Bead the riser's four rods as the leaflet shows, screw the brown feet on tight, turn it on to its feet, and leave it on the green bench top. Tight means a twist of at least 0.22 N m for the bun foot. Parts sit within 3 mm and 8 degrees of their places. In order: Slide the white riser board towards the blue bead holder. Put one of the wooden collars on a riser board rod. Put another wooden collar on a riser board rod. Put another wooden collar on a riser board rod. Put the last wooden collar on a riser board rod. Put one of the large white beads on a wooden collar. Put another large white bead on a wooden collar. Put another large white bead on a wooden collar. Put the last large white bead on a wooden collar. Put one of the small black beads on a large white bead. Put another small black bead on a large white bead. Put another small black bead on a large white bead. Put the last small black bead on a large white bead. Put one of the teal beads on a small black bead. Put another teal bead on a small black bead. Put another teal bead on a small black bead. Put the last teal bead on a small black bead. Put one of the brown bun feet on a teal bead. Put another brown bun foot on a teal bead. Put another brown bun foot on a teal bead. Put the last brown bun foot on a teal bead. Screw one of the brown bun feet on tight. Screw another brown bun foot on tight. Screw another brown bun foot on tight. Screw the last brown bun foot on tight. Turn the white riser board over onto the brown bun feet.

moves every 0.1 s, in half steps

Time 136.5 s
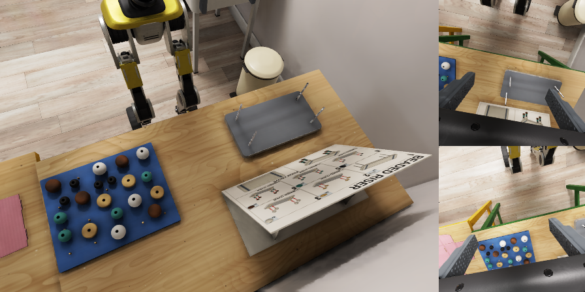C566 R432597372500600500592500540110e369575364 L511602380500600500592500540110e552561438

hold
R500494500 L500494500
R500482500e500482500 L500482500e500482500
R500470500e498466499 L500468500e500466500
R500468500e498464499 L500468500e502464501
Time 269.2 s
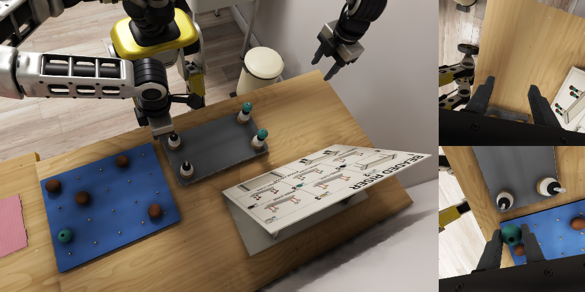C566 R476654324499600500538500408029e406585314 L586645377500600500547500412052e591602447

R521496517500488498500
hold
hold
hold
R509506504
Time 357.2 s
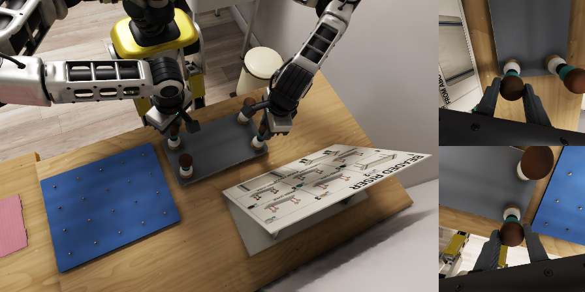C566 R481658328500600500434500424035e412590312 L545658331500600500501500600034e580603394

R500508500500612500500e500498500 L500508500500614500500
R500508500500612500500e500498500 L500508500500612500500
R500508500500612500500e500496500 L500508500500612500500
R500508500500612500500e502496500 L500508500500612500500
R500508500502612500500e500498500 L500508500500612500500
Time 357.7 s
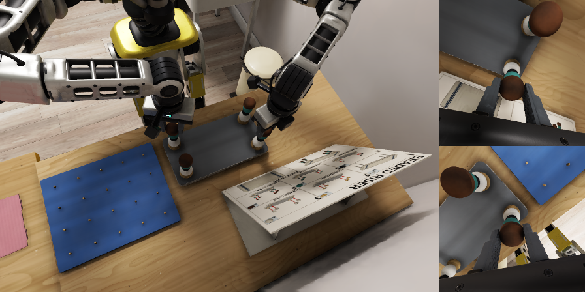C566 R481658328500600500402500519035e413589313 L545658331500600500587500549034e580602394

R500508500502612500500e500498500 L500508500500612500500
R500508500500606500500e502498500 L500508500500606500500
R500508500500592500500e502498500 L500508500500592500500
R500508500500556500500e500498500 L500508500500556500500
R500508500500520500500
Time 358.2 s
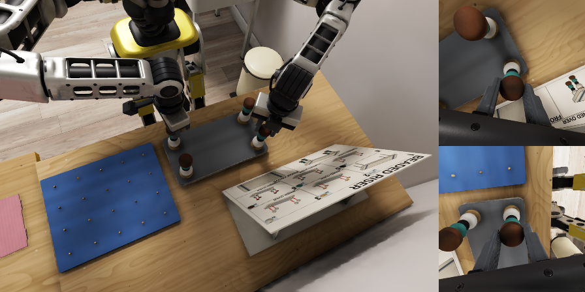C566 R481658328500600500449500586035e413587313 L545658331500600500594500467034e580602394

L500508500500504500500
hold
R500500498 L500502498500500500500
hold
hold
hold
L500500500
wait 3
R500500500500500500515 L500500500500500500514
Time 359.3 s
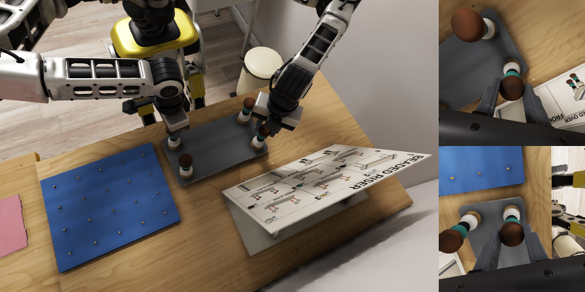C566 R481658328500600500451500587035e413587313 L545658331500600500594500466034e580602394

R500500500500500500513
hold
hold
hold
R500504500500470500500 L500502500500470500500
R500506500500424500500 L500506500500424500500
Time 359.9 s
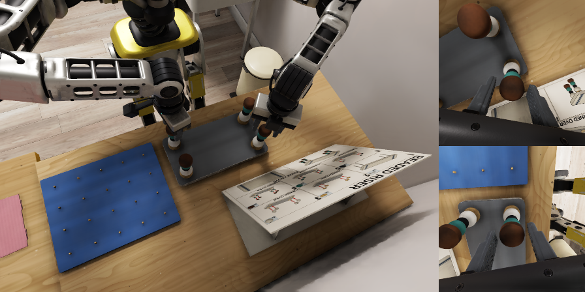C566 R481659328500600500436500577048e413588313 L545659331500600500598500483048e580602394

R500506502500394500500 L500506500500394500500
R500504502500384500500 L500504500500384500500
R500502500500384500500e498504500 L500502500500384500500
R500500500500384500500 L500500500500384500500
R500500500500384500500 L500500500500384500500
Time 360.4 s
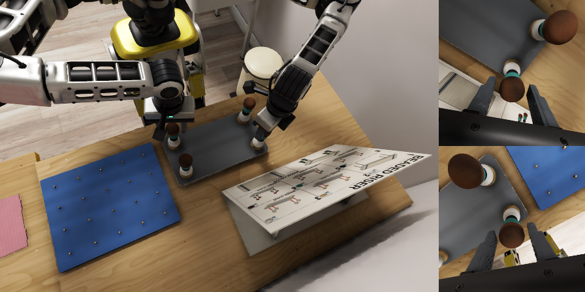C566 R481659328500600500402500479048e412590313 L545659331500600500561500579048e580604394

R500500500500384500500 L500500500500384500500e500496500
R500502500500384500500 L500500500500384500500
R500500500500384500500 L500500500500384500500
R500500500500384500500 L500502500500384500500
R500500500500384500500e500502500 L500500500500384500500
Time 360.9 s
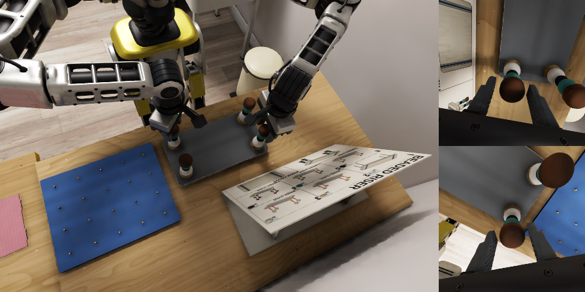C566 R481659328500600500475500403048e412592312 L545659331500600500457500590048e580604394

R500500500500384500500 L500500500500384500500
R500500500500384500500 L500500500500384500500e502498502
R500502500500384500500 L500500500498384500500
R500500500500384500500 L500500500498384500500
R500500500500384500500e500502500 L500500500500384500500
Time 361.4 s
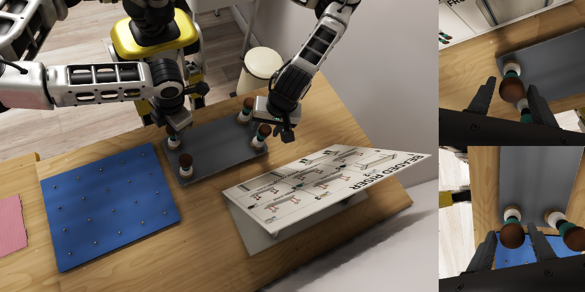C566 R481659328500600500575500434048e412593312 L545659331500600500400500502048e580604394

R500500500500384500500 L500500500500384500500
R500500500500384500500 L500500500500384500500e502496502
R498500500500384500500 L500500500500384500500
R500500500500384500500 L500500500500384500500
R500500500500384500500e504502501 L498500500500384500500
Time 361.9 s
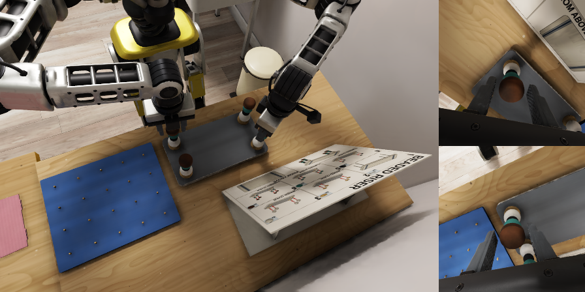C566 R481659328500600500593500537048e411594312 L545659331500600500454500411048e580604394

R500500500500384500500 L500500500500384500500
R500500500500384500500 L500500500500384500500
R500500500500384500500 L500500500500384500500
R500500498500386500500e502498500 L500502500500386500500e500496500
R500500500500410500500 L500500500500410500500
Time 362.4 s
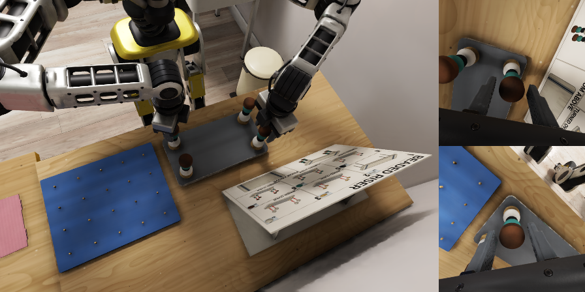C566 R481659328500600500512500599048e411595312 L545659331500600500556500417048e580604394

R500500500500446500478 L500500500500446500477
R500500500500476500500 L500500500500476500500
R500500500500492500500 L500500500500492500500
hold
hold
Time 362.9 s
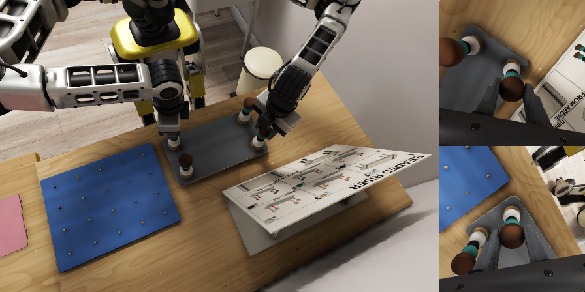C566 R481659328500600500494500600035e411595312 L545659331500600500569500428035e580604394

R500500500500530500500 L500500500500530500500
R500500500500576500500 L500500500500576500500
R500500500500602500500 L500500500500602500500
R500500500500608500500e504494501 L500500500500608500500
R500500500500610500500 L500500500500610500500
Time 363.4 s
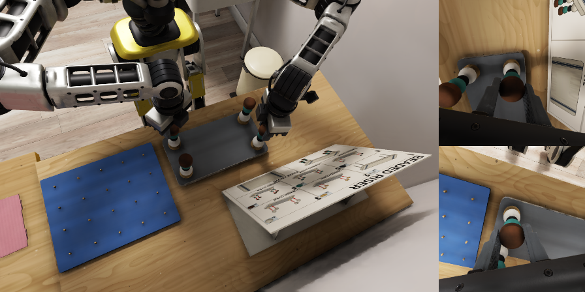C566 R481659328500600500566500575035e411595312 L545659331500600500498500400035e580604394

R500500500500612500500 L500500500500612500500
R500500500500612500500e504496501 L500500500500612500500
R500500500500610500500 L500500500500610500500
R500500500500610500500 L500500500500610500500
R500500500502610500500e504496501 L500500498500610500500
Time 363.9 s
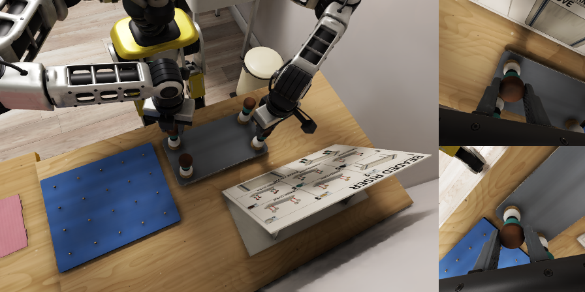C566 R481659328500600500598500479035e412594312 L545659331500600500412500452035e581604394

R500500500502612500500 L500500498500610500500
R498500500500612500500 L500500500500612498500
R498500500500610500500e500490502 L500500500500612498500
R498500500500610500500 L500500500500610500500
R498500500500610502500 L500500500500610500500e500494500
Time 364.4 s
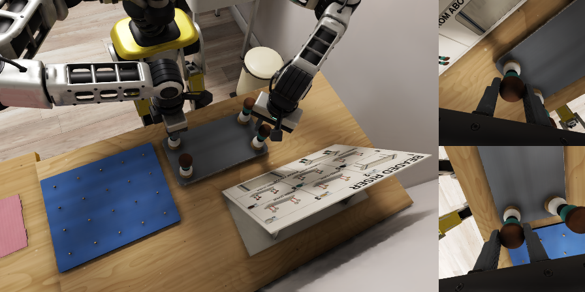C566 R482659328500600500531500405035e412592312 L545659331500600500415500553035e580604394

R498500500502612500500 L500500500500612500500
R498500500502612500500 L498500500500612500500
R498500500500610500500 L498500500500610500500
R498500500500610500500 L500500500500610500500
R500500500502612500500e502492502 L500500500500610500500
